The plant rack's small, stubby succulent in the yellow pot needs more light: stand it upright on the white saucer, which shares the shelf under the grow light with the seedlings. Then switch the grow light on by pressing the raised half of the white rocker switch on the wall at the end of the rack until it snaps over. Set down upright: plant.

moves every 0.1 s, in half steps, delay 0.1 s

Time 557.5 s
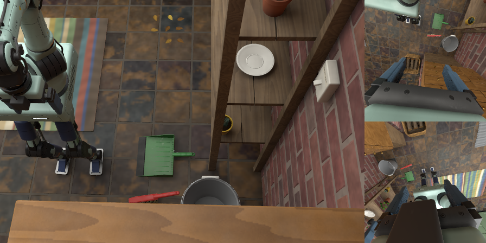C566 R337721327500600500400500502094e306698386 L403721356500600500600500498094e391688426

hold
L507506507500504500500
L517516517497510500500
L532532536496520499500
L548546551494528497500
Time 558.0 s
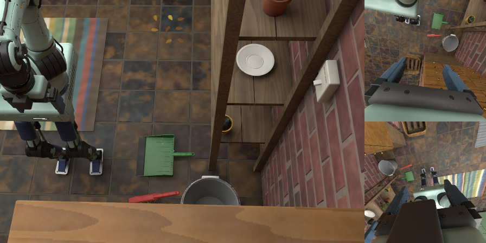C566 R337721327500600500400500502094e306698386 L405722358500600500600500494094e390688427

L562558563493536496500
L572568570493538496500
L576574571494540494500
L579576571496540493500
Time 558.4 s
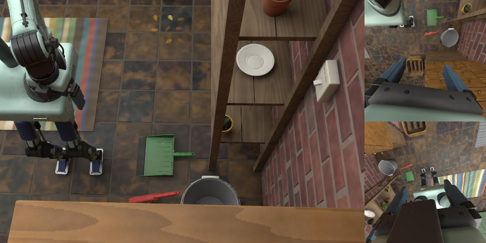C566 R337721327500600500400500502094e306698386 L416733369501600495596497474094e387689438

L580578567496540493500
L582580565497538492500
L582582563499534490500
L583582558499532490500e508508520
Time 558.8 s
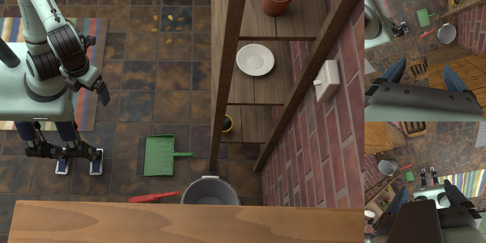C566 R337721327500600500400500502094e306698386 L430747381504600492587493452094e387691447

L585584554501532490500
L585586551503530489500
L586588547506528489500
L587590543507526487500
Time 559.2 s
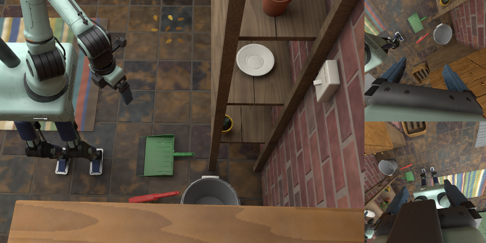C566 R337721327500600500400500502094e306698386 L447764391508599491574488434094e391693450

L589592539509524486500
L589592536510524484500
L589594533514522483500
L590594529517520483500
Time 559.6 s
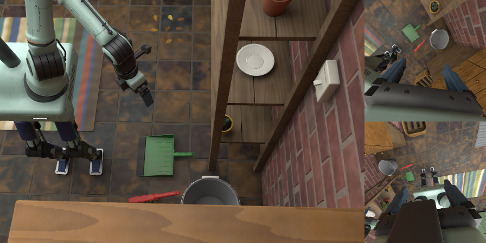C566 R337721327500600500400500502094e306698386 L460778397514599494564487424094e397692446

L590596526521518482500
L592594524523518480500
L592594524526518477500
L590594523528518475500
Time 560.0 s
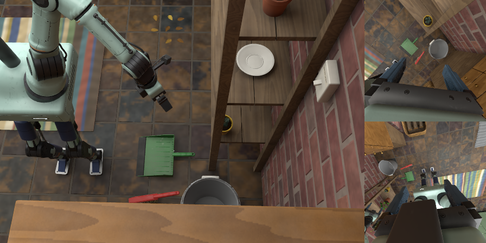C566 R337721327500600500400500502094e306698386 L476795402524597504554491416094e408692430

L588588526531518472500
L579582529530520470500
L569570533527520470500
L554558534523522475500
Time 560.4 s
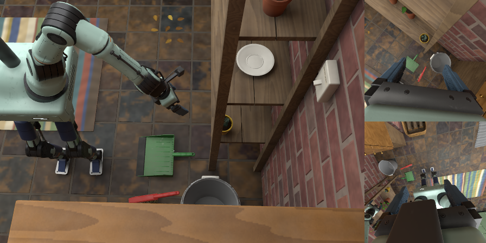C566 R337721327500600500400500502094e306698386 L490811407540590518542499409094e419698406

L545546537520522475500
L539534543517524472500e497634309
L537524551513526468500e502662326
L532514558510530465500e519664377
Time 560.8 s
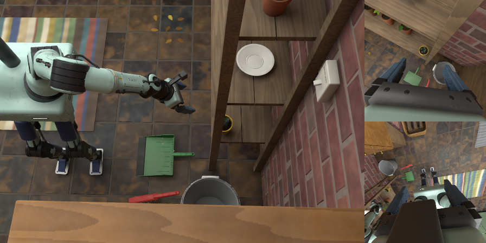C566 R337721327500600500400500502094e306698386 L499819415558579520528504404094e422721371

L527508567509532466500
L519504571506532466500
L515500572503532466500
L510496575500532466500
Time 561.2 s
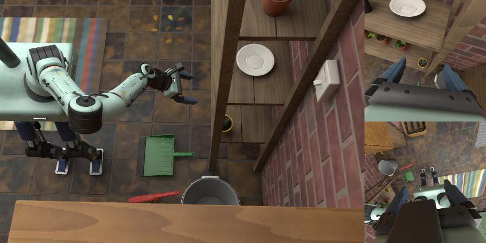C566 R337721327500600500400500502094e306698386 L502820426574566512512504401094e427741362

L505492576497532466500
L502490576495532466500
L501488575493532467500
L500486568493530470500
